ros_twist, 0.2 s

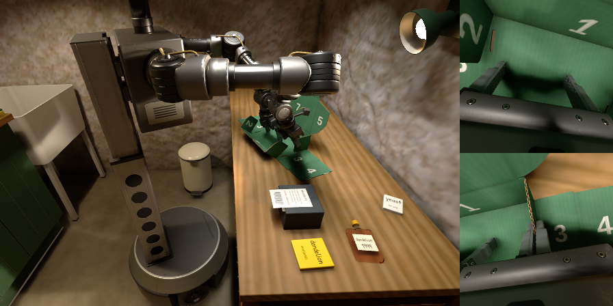R 550 -225 52, 50 0 -87, 0 -100 0, 2. L 539 -67 17, 32 0 -95, 0 -100 0, 100. Base. Camera -48 -907 598, 32 76 -56, 91 -40 -2

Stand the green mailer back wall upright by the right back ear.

right_twist: {linear: {x: -0.004, y: 0.001, z: -0.004}, angular: {x: 0.00, y: -0.02, z: -0.03}}
right_gripper: {position: 0.000}
left_twist: {linear: {x: 0.000, y: 0.000, z: 0.000}, angular: {x: 0.00, y: 0.00, z: 0.00}}
left_gripper: {position: 0.100}
cmd_vel: {linear: {x: 0.000, y: 0.000}, angular: {z: 0.00}}
